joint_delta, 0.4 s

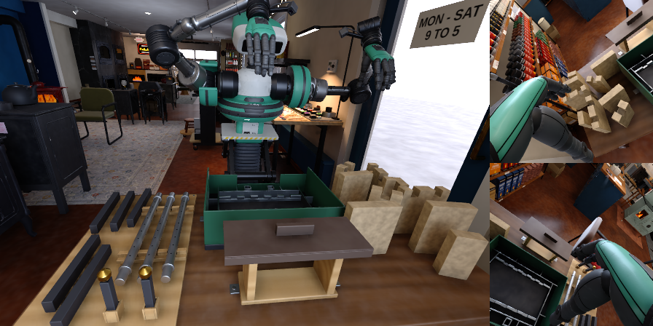R joints 123 29 -75 99 -98 101 -112, 472 -32 455, 0 -1 -100, 100 0 0, 96, tips 15 -12 123, 21 106 124, 4 106 125, -13 107 122, -28 104 102. L joints -2 85 59 124 94 -103 31, 352 368 424, 0 0 -100, -100 0 0, 96, tips 15 12 123, 21 -106 124, 4 -106 125, -13 -107 122, -28 -104 102. Torso joints 244. Base. Camera 1130 -158 455, -92 12 -38, 11 99 4

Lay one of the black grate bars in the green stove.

R500501501500500500500500i501500500r500487501l500497502 L500500500500500500500500 B500499500
